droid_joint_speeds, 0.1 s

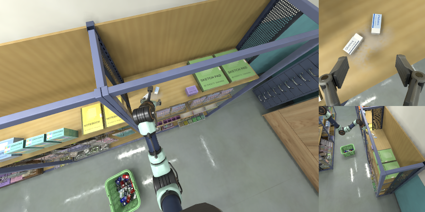R joints 0 13 107 -17 -83 -157, 528 -63 1118, 58 -28 -77, -44 -90 0, 80. Torso joints 555. Base. Camera 253 -18 1731, 34 -12 -93, -32 -95 0

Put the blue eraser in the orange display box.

[0.16, 0.48, -0.63, -0.05, 0.10, 0.11, 0.17, 0.000, 0.000, 0.000, 0.00]
